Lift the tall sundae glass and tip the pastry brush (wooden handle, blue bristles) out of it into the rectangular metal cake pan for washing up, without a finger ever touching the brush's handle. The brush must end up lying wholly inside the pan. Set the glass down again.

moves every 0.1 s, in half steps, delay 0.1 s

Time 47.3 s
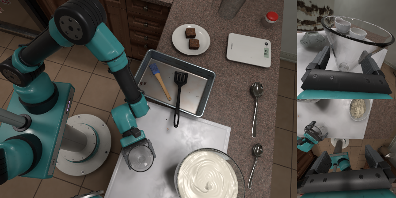C569 R482624216500600500490500401094 L495685254541508409409500459093

hold
hold
L495500511
L489498526
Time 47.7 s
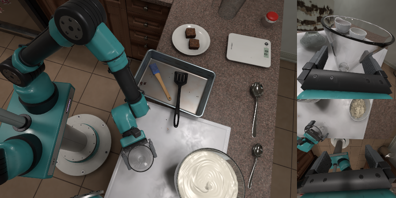C569 R482624216500600500490500401094 L495685255540508409409500459093

L480492547
L473486564
L467472575
L465458578
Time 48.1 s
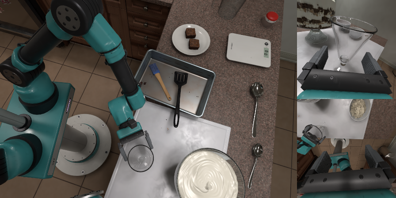C569 R482624216500600500490500401094 L490683266541508409409500459093

L467444575
L471436565
L480444547
L487456530
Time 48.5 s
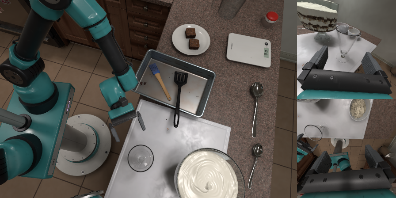C569 R482624216500600500490500401094 L483670281541508409409500459093

L495478514
hold
hold
hold
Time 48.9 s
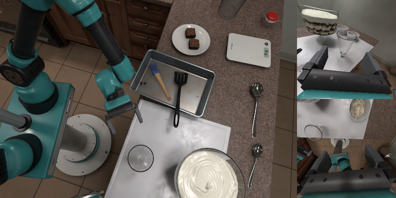C569 R482624216500600500490500401094 L482666284541508409409500459093

hold
hold
hold
hold
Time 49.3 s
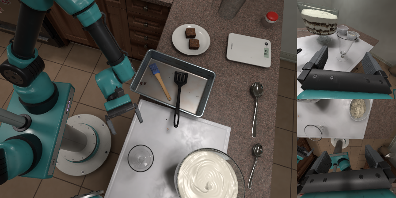C569 R482624216500600500490500401094 L482666284541508409409500459093

hold
hold
hold
hold
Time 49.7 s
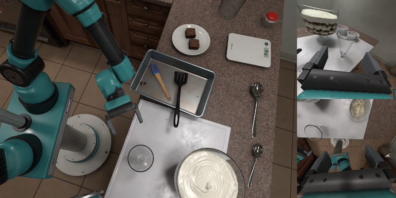C569 R482624216500600500490500401094 L482666284541508409409500459093

hold
hold
hold
hold
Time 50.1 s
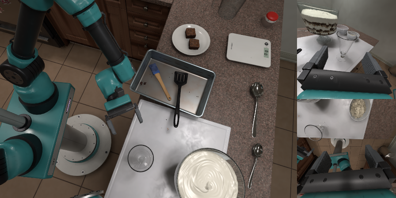C569 R482624216500600500490500401094 L482666284541508409409500459093

hold
hold
hold
hold
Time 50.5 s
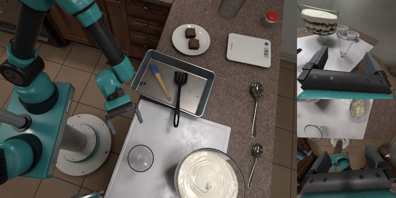C569 R482624216500600500490500401094 L482666284541508409409500459093

done
